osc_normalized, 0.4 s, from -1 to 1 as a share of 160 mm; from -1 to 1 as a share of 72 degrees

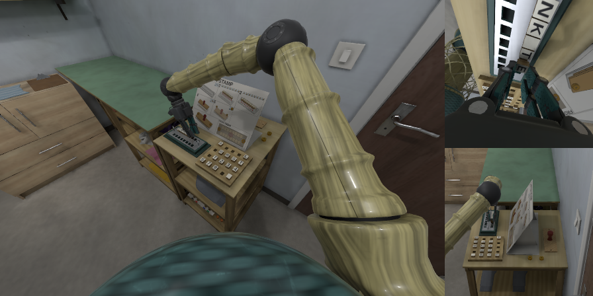R 742 98 71, -28 -31 -91, 74 -67 0, 21. Head -5 46. Camera 131 -7 564, 70 -6 -71, -8 -100 0

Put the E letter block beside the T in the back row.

[-0.001, -0.009, -0.046, 0.000, 0.000, 0.000, 0.80, 0.000, 0.000]
